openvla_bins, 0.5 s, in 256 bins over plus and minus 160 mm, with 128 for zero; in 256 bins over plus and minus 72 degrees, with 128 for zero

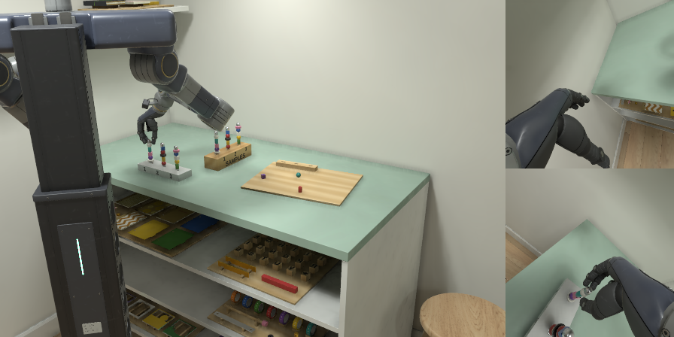R -393 -107 1872, 4 93 36, -85 -16 49, 20, tips 15 29 124, 23 64 125, 6 64 125, -10 40 65, -22 39 59. L -712 -169 1704, 2 93 36, 17 35 -92, 96, tips 15 12 123, 21 -106 124, 4 -106 125, -13 -107 122, -28 -104 102. Base. Camera 683, -2 -93 -36

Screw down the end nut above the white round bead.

128 128 130 126 42 95 25 128 133 128 128 123 128 128 124 128 128 128 129 128 128 128 128 128 128 128 128 128 255 128 128 128 128 128 128 128 128 128 128 128 128 128 128 128 128 128 128
